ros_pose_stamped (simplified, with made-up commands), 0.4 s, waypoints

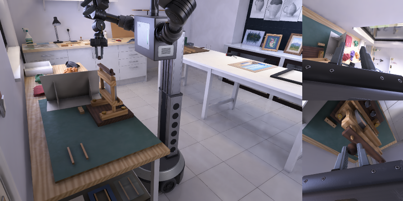R 439 -69 405, 13 31 -94, -91 41 1, 23. L 551 281 716, 60 -62 -51, 1 -63 78, 38. Base. Camera 711 1338 736, -39 -81 -43, -90 43 1
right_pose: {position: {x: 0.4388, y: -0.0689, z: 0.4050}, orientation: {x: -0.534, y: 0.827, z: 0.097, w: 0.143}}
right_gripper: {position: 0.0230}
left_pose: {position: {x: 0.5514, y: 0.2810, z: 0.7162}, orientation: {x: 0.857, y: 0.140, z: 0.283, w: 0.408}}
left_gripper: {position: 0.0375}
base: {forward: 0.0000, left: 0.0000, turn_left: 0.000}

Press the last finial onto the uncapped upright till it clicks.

right_pose: {position: {x: 0.4379, y: -0.0686, z: 0.3980}, orientation: {x: -0.535, y: 0.827, z: 0.093, w: 0.145}}
right_gripper: {position: 0.0000}
left_pose: {position: {x: 0.5512, y: 0.2820, z: 0.7161}, orientation: {x: 0.857, y: 0.140, z: 0.282, w: 0.408}}
base: {forward: 0.0000, left: 0.0000, turn_left: 0.001}
